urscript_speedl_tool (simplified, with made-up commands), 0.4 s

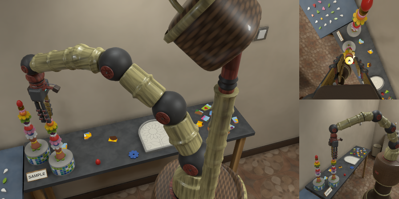R -474 932 1004, 0 100 0, 13 0 99, 36. Base. Camera 2047, -1 64 77, 100 1 0

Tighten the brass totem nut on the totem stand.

speedl(in_tool([0.000, 0.001, -0.001, 0.01, -0.01, -2.06]), a=5)
rq_move(185)
set_base([0.000, 0.000, 0.000])
